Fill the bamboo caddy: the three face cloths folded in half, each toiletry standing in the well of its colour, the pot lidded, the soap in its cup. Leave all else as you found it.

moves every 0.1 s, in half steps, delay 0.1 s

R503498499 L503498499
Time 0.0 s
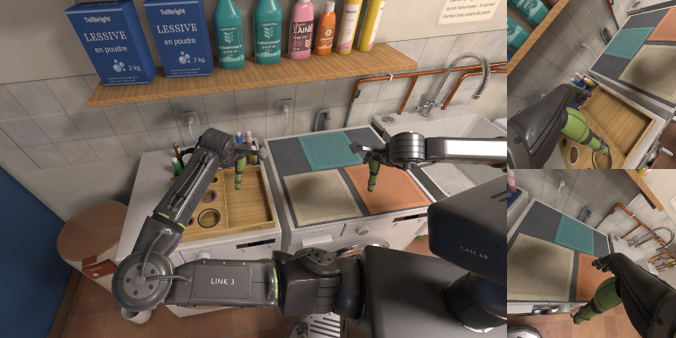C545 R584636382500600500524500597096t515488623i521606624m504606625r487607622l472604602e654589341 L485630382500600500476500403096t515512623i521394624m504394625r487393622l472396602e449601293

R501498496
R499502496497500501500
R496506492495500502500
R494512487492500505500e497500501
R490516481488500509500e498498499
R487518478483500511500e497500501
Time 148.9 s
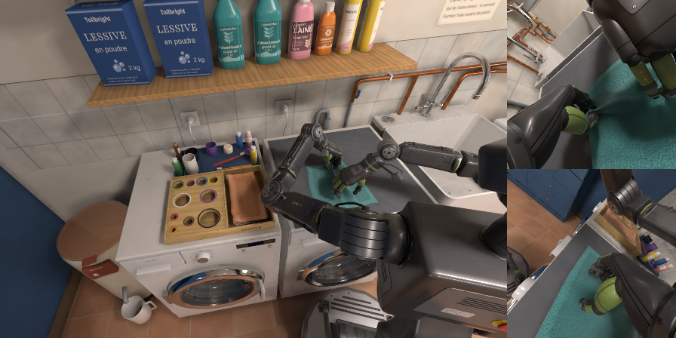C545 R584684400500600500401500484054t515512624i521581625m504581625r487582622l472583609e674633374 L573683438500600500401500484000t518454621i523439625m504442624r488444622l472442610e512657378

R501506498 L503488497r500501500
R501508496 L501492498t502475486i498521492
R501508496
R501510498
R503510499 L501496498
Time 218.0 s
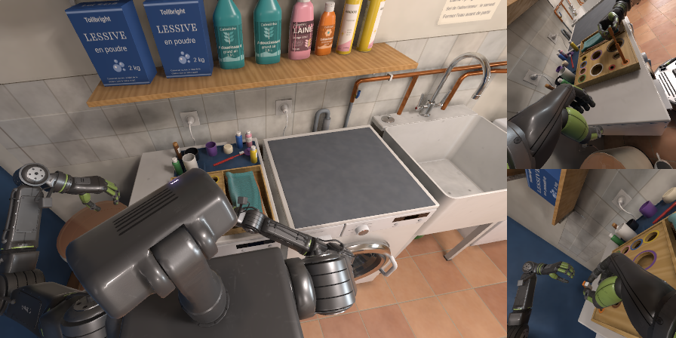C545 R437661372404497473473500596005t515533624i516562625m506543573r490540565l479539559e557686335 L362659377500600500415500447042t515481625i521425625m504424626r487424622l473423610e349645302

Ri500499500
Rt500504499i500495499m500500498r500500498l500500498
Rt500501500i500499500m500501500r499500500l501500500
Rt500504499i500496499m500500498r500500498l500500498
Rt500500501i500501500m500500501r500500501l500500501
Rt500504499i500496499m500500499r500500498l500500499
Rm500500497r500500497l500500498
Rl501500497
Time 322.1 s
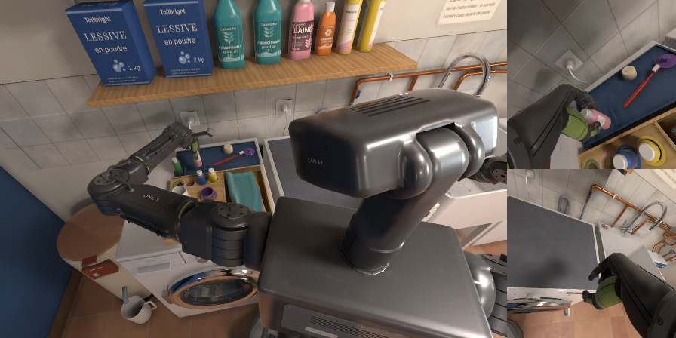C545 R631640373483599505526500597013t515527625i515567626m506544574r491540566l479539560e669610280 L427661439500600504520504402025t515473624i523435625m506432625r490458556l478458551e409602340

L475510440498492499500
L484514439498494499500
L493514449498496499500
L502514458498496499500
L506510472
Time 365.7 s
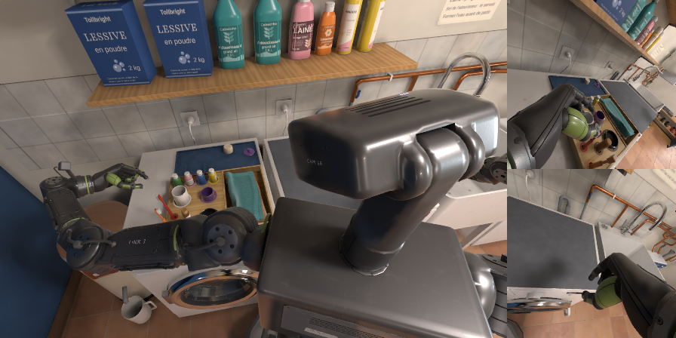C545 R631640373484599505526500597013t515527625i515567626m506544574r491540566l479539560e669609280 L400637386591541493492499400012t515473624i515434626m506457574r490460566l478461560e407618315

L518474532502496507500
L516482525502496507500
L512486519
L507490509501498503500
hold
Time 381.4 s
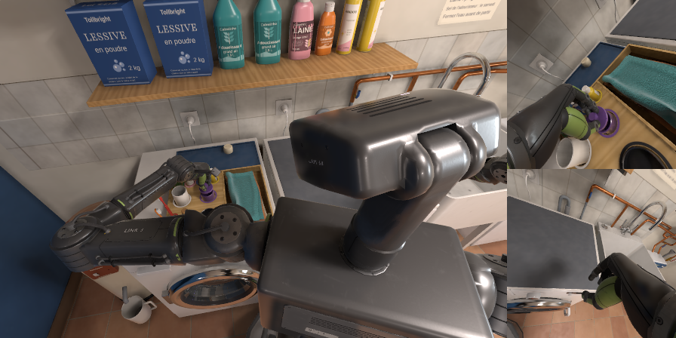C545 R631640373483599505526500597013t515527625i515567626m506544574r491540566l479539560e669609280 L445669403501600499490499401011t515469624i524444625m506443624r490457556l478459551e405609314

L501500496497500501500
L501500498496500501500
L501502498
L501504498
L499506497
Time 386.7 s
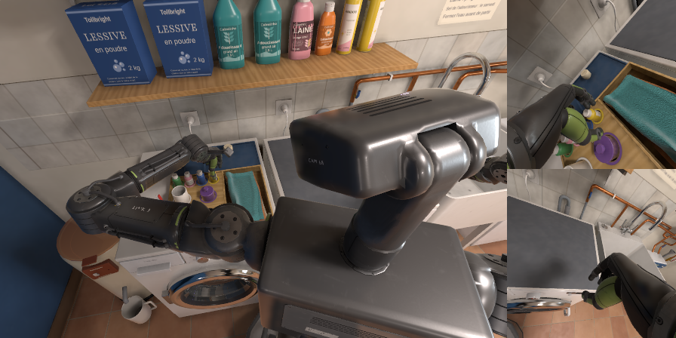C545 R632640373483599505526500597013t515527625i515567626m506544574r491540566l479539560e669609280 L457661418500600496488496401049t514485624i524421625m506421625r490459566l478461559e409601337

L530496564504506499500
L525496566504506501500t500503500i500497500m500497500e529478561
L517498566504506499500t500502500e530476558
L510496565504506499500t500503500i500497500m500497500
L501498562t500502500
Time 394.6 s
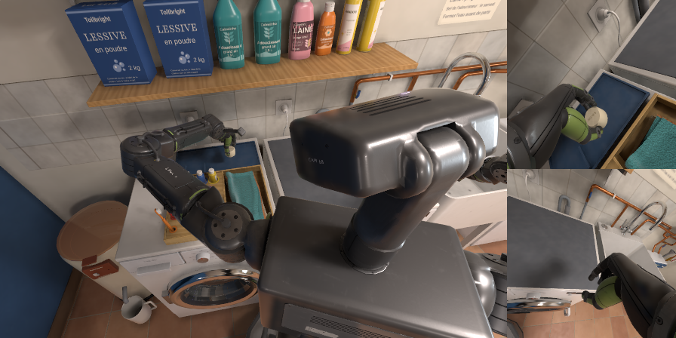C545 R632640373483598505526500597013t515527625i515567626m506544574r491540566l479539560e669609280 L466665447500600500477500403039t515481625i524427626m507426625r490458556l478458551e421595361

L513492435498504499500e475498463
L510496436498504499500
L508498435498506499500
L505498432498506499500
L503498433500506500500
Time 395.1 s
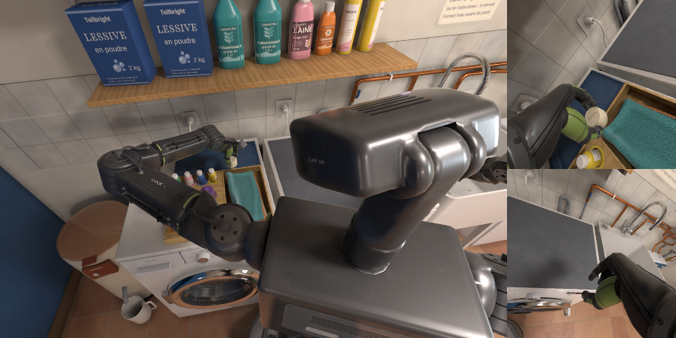C545 R632640373483598505526500597013t515527625i515567626m506544574r491540566l479539560e669609280 L469664429500600500473500404039t515481625i524427626m507426625r490458556l478458551e413597349

L499498432500506500500
L497498433498504499500
L494498434498504499500
L491498435498506499500
L490498435498506499500
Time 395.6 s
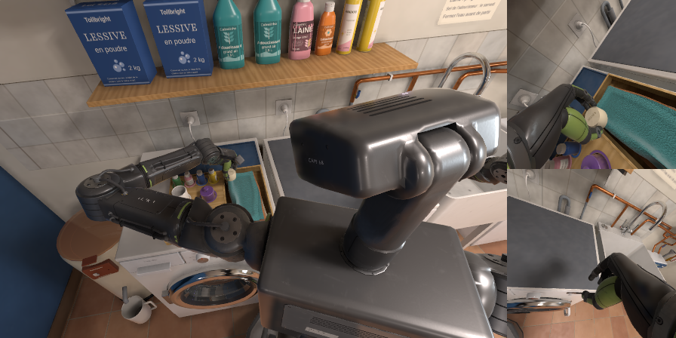C545 R631640373483598505526500597013t515527625i515567626m506544574r491540566l479539560e669609280 L468664413500600500469500405039t515481625i524427626m507426625r490458556l478458551e408601337

L487498436500506500500
L484498439e492528429
L480500442498502499500
L474502442
L467504444
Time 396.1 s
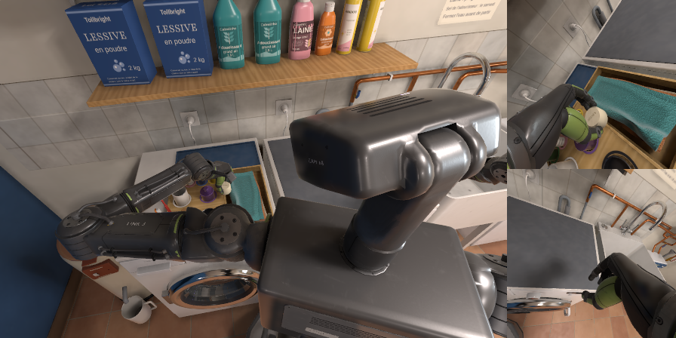C545 R631640373483598505526500597013t515527625i515567626m506544574r491540566l479539560e669609280 L464664396500600500465500406039t515481625i524427626m507426625r490458556l478458551e405608317

L466506447
L468508454e510516425
L469508461
L473508469
L477510475
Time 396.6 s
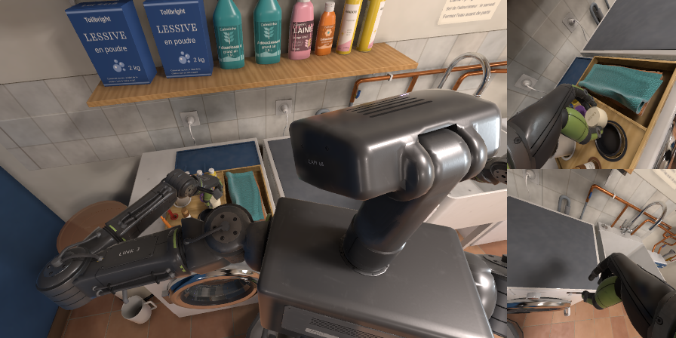C545 R631640372483598505526500597013t515527625i515567626m506544574r491540566l479539560e669609280 L454666382500600500465500406039t515481625i524427626m507426625r490458556l478458551e408612294

L481512481
L485514484
L488516487
L491514490
L494508494
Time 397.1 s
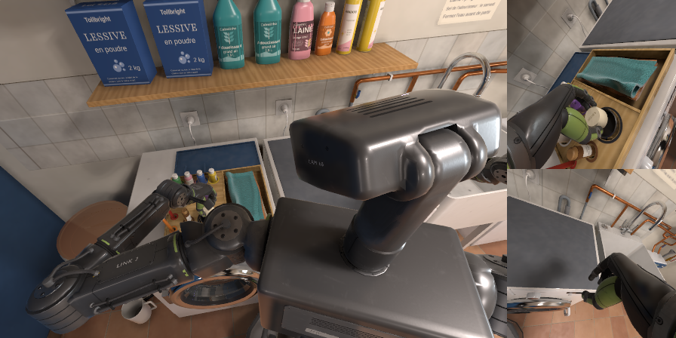C545 R631640372483598505526500597013t515527625i515567626m506544574r491540566l479539560e669609280 L449670377500600500465500406039t515481625i524427626m507426625r490458556l478458551e409611288

hold
hold
hold
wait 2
L501500503501500498500
hold
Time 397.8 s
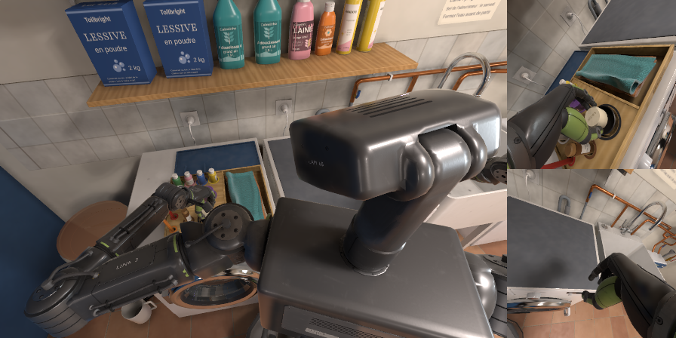C545 R631640372483598505526500597013t515527625i515567626m506544574r491540566l479539560e669609280 L449671377500600500465500406039t515481625i524427626m507426625r490458556l478458551e409611287

L501498503
hold
hold
L500502500
L500506500
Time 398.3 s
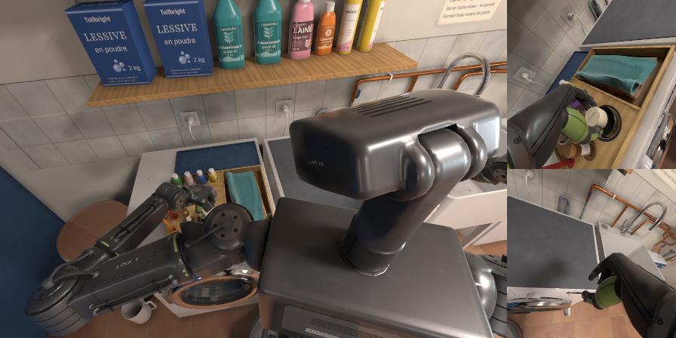C545 R631640372483598505526500597013t515527625i515567626m506544574r491540566l479539560e669609280 L449672377500600500465500406039t515481625i524427626m507426625r490458556l478458551e409611288

L501510498e502506501
L501512498e503510499
L500512500
L500510500
L500508500
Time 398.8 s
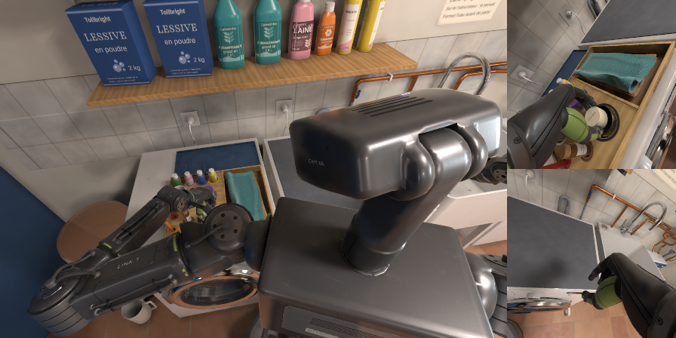C545 R631640372483598505526500597013t515527625i515567626m506544574r491540566l479539560e669609280 L449675377500600500465500406039t515481625i524427626m507426625r490458556l478458551e409612288

L500508500
L501506498
L501502498
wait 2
L500500500
hold
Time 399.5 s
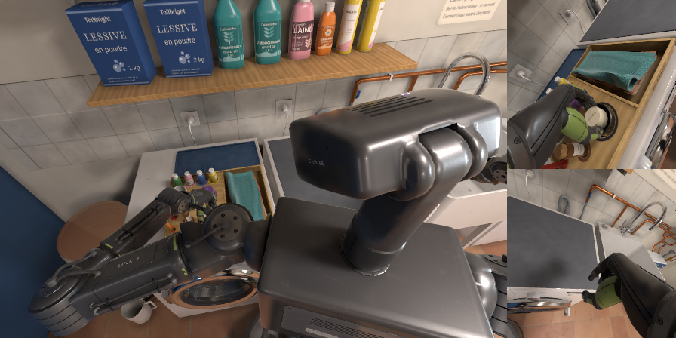C545 R631640372483598505526500597013t515527625i515567626m506544574r491540566l479539560e669609280 L449677377500600500465500406039t515481625i524427626m507426625r490458556l478458551e409612288

L500500500
L502500501t501485497i499508498m500507499r500499500
hold
hold
hold
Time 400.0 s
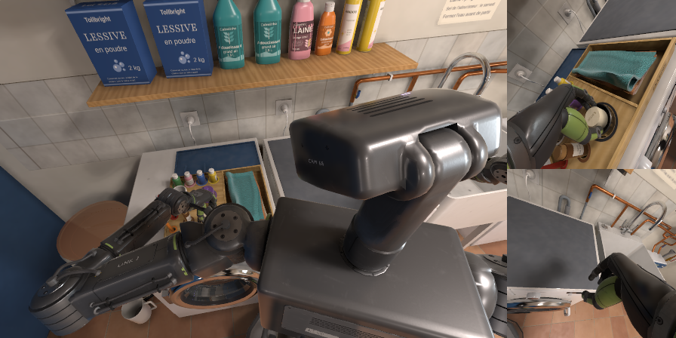C545 R631640372483598505526500597013t515527625i515567626m506544574r491540566l479539560e669609280 L449677377500600500465500406039t515481624i524428625m507426626r490457556l478458551e409613288

Lt500492499i499504499m500503499
Lt500501500i500500501m500501500
Lt500502500i500498500m500498500
Lt500504500i500496500m500496500
Lt500508499i500490499m500491499r500501502l500501501
Lt500506500i500492500r500500504l501503503
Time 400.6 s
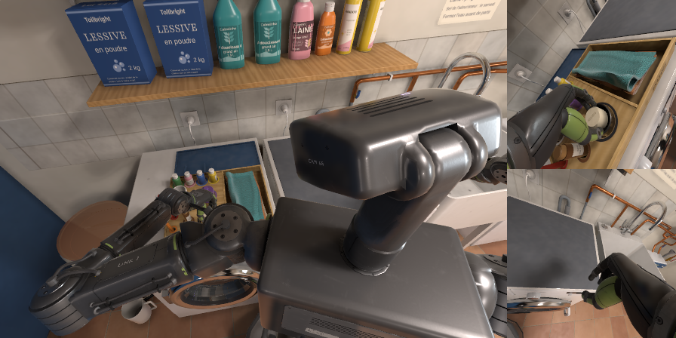C545 R631640372483598505526500597013t515527625i515567626m506544574r491540566l479539560e669609280 L449677377500600500465500406046t515485625i524424626m507423626r490457556l478458551e409613288

L500500500t500503500m500496500r500501504l500502504
Lr500502506l501502506
Lr500502505
Lr500501505l501500504
Lr500500502l500500502
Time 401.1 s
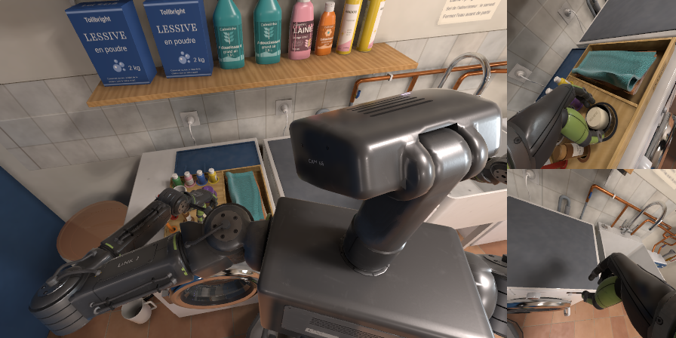C545 R631640372483598505526500597013t515527625i515567626m506544574r491540566l479539560e669609280 L449677377500600500465500406057t515489624i524417626m507417626r490460564l479461558e409613288

Lr500500502
Ll500500501
Rt500495500i500505500 L500494500
L500486500
Rt500490500i500509500 L501478498t500501500m500499500
L500470500
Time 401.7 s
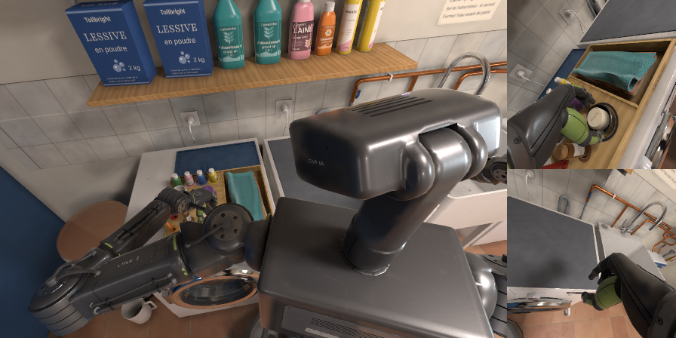C545 R631640372483598505526500597019t515523625i515571626m506544574r491540566l479539560e669609280 L449675377500600500465500406057t515489624i524417626m507418626r490460566l478461560e409612288

Rt500492500i500508500 L501462503t500503500i500497500m500497500e501500496
Rt500493500i500507500 L503456503
Rt500492500i500508500 L507450509497500501500t500506500i500493500m500494500
Rt500492500i500507500 L511448517
Rt500492500i500508500 L517448523497500501500t500508500i500492500m500492500
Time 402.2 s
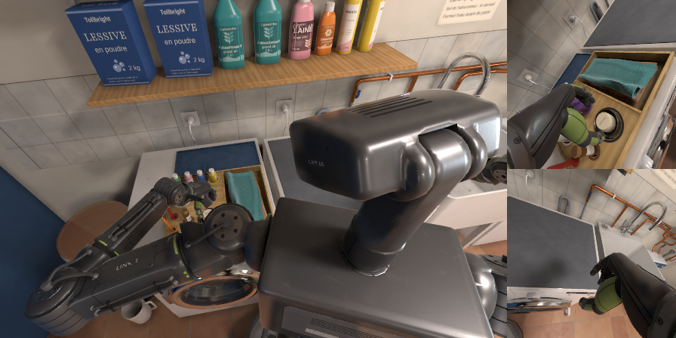C545 R631640372483598505526500597037t515511625i515583626m506544574r491540566l479539560e669609280 L450664378500600499465499406066t515494624i524412626m507413626r490460566l478461560e408610290

Rt500492500i500507500 L520448526497500501500
Rt500490500i500510500 L522448527495500502500t500507500i500494500m499493500e485498552
L523450525495502502500
Rt500490499i500510499 L523450525495502502500t500505500i500495500m500495500
Ri500506499 L523452525495502502500
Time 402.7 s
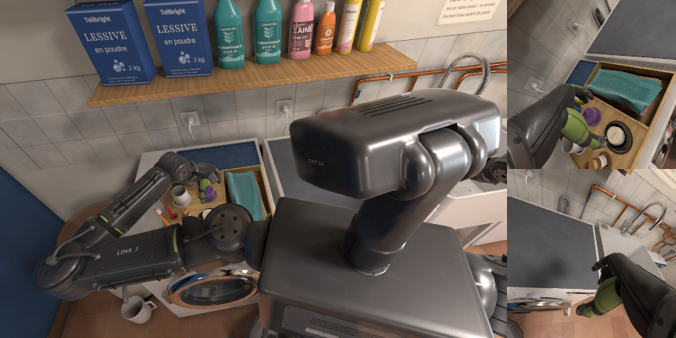C545 R631640373483598505526500597057t514498625i515596626m506544574r491540566l479539560e669609280 L456650385498600495464495407085t515503624i524403626m506403626r490460566l478461560e405608305

Rt500491498i500508498 L523452525495502502500t500505500i500496500m500495500
L525454524495502502500t500503500
L527456525495502502500t500504499i500496499m500495499
L527458525495502502500
L523462523496500501500t500503499i500497499m500497500
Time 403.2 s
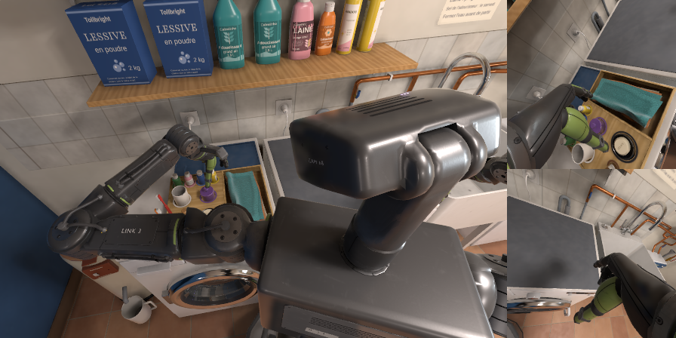C545 R631640373483599505526500597071t514488623i515605624m506544574r491540566l479539560e669609280 L463638392496599490462489408096t515509624i524397625m506397625r490460566l478461560e405603323

L521468518496500501500m500498500
L516474514t500502499i500498499m500498500
L513482511499502502500
L509488505
L504494499500500500500
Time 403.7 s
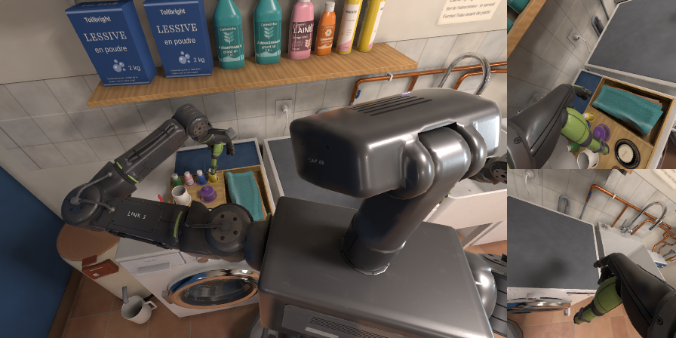C545 R632640373483599505526500597071t514488623i515605624m506544574r491540566l479539560e669609280 L467631396495599487461486409096t515512623i524394624m506394625r490460566l478461560e407600332

hold
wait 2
L499498497
L497498497
hold
hold
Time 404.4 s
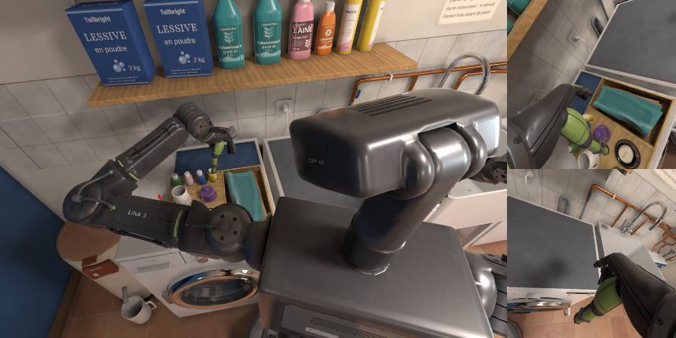C545 R632640373483598505526500597071t514488623i515605624m506544574r491540566l479539560e669609280 L467631396495599487462486409096t515512623i524394624m506394625r490460566l478461560e407600332

hold
hold
hold
hold
hold
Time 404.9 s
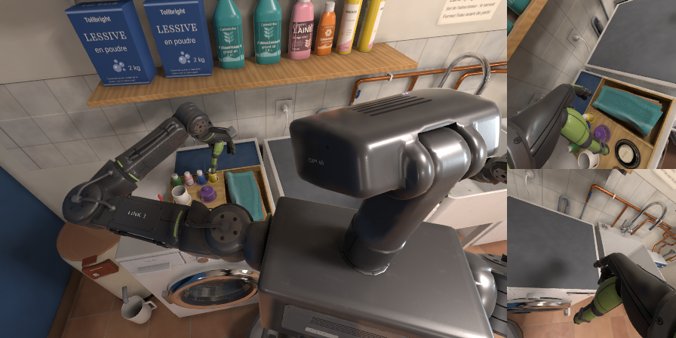C545 R632640373483598505526500597071t514488623i515605624m506544574r491540566l479539560e669609280 L467631396495599487462486409096t515512623i524394624m506394625r490460566l478461560e407600332

hold
hold
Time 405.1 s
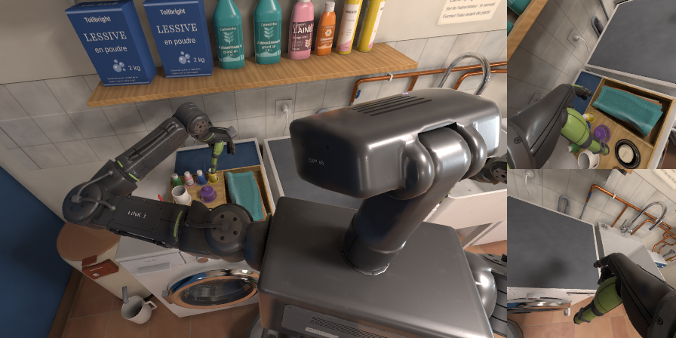C545 R632640373483598505526500597071t514488623i515605624m506544574r491540566l479539560e669609280 L467631396495599487462486409096t515512623i524394624m506394625r490460566l478461560e407600332

hold
hold
hold
hold
hold
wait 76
done
